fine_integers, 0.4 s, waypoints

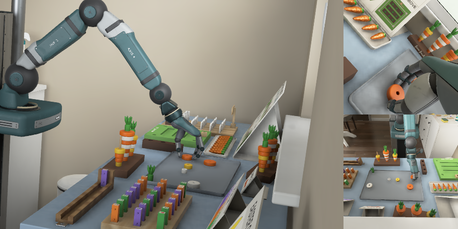R 651 110 21, 0 0 -100, 99 16 0, 31, tips 15 24 124, 24 69 126, 7 71 125. Base. Camera 1016 -1806 515, -22 96 -18, 97 24 10
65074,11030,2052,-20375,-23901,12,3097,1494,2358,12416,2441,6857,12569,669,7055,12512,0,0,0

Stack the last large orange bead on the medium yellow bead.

65017,10896,4802,-20380,-23900,19,1633,1604,3412,12215,2359,6286,12457,613,6565,12362,0,-2,0
